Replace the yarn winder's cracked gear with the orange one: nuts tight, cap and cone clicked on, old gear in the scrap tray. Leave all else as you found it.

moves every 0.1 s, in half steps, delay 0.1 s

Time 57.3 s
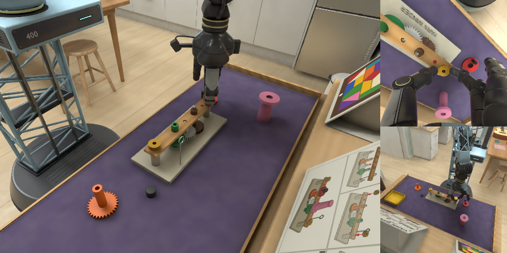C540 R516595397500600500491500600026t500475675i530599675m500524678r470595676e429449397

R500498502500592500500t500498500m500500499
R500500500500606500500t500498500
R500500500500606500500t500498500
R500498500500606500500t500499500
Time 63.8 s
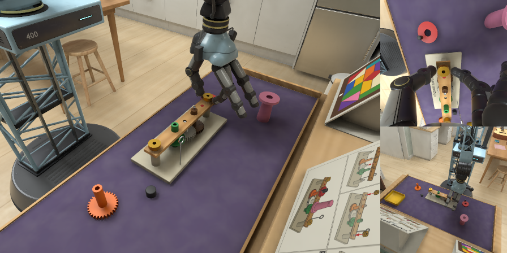C540 R516595397500600500570500428033t500471676i530625657m500527678r470624657e442442428

R500498500500604500500
R500500500500604500500
R500500500500604500500
R500500502500604500500t500503500m500497500
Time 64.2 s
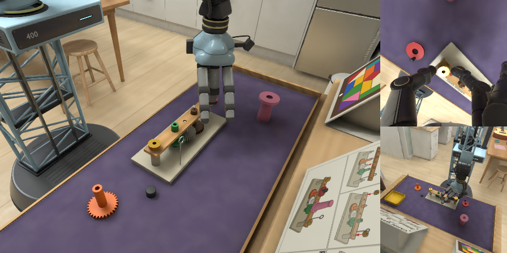C540 R516595397500600500502500400033t500471676i530625657m500527678r470624657e446442437

R500500502500604500500t500504500m500496500
R500500500500574500500t500504500m500496500
R500500500500496500500t500501500m500498500
R500500498498426500500t500503499i500497503m500493498r500497503
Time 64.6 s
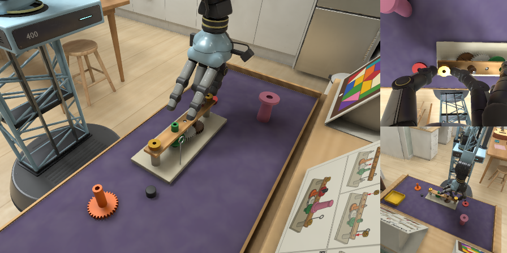C540 R516595397500600500438500422027t500474676i530625657m500525678r470624657e450444445

R500500498498396500500t500507497i500493506m500487495r500493506
R500500500500394500500t500510496i500493506m500484494r500493506
R500500500500394500500i500492506r500492506
R498498500500394500500t500510497i500492506m500484495r500492506e477494449
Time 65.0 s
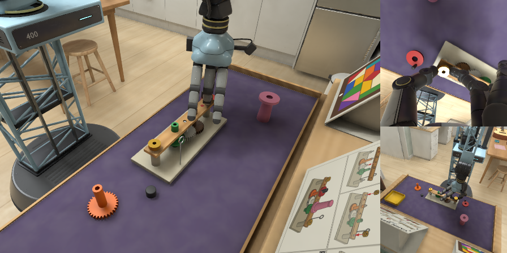C540 R516595397500600500504500400023t500476675i530618662m500522677r470618662e446442436

R498498500500396500500i500492506r500492506
R500498500500396500500i500492505r500492505
R500498500500396500500i500492505r500492505
R500498500500396500500i500492505r500493504
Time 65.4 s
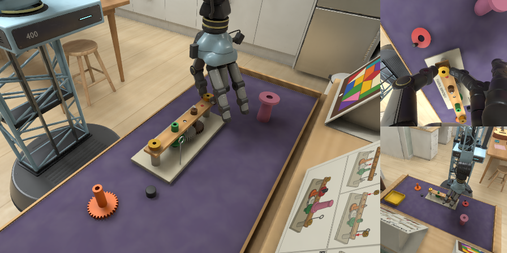C540 R516595397500600500572500430023t500476675i530608669m500522677r470608670e442442427

R500498498500396500500i500492505r500492504
R500498498500396500500
R500498498500396500500i500496502r500494503
R500500498500394500500m500485495r500494503
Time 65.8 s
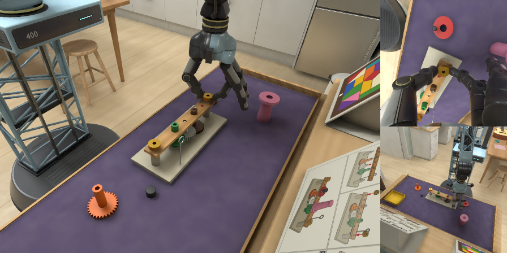C540 R516595397500600500599500488023t500476675i530601674m500522677r470600674e439442420

R500500498500394500500
R500500498500396500500i500498501
R500500498500396500500
R500498498500396500500
